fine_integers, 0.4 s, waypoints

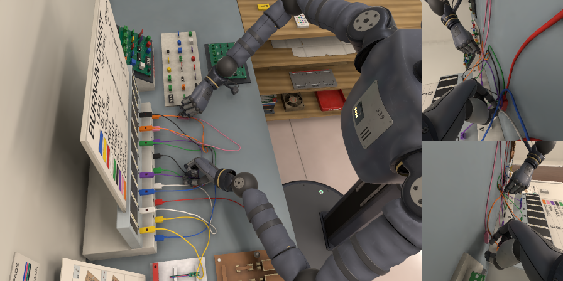R 581 -285 22, 82 -5 -57, 8 100 4, 7, tips 15 31 124, 16 63 125, 7 43 74, -10 40 66, -22 39 59. L 562 -9 20, 81 14 -57, -20 98 -3, 0, tips 15 -39 124, 16 -54 125, 6 -43 74, -10 -40 66, -21 -39 59. Base. Camera 512 449 992, -3 -53 -85, -100 2 2
58065,-28538,2216,1079,21762,-74,660,1510,3135,12427,1573,6260,12539,658,4331,7430,-960,4003,6621,-2153,3898,5950,56220,-944,1991,-2355,21674,747,0,1525,-3893,12414,1644,-5438,12515,633,-4318,7377,-1001,-4009,6616,-2115,-3887,5936,0,0,0

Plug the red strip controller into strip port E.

58043,-28508,2100,1078,21761,-82,677,1528,3162,12403,1579,6243,12526,656,4328,7437,-960,4004,6632,-2139,3900,5959,56230,-855,1521,-2345,21670,720,2,1542,-3859,12445,1638,-5580,12549,633,-4377,7420,-1006,-4020,6696,-2147,-3894,6005,17,-1,-2
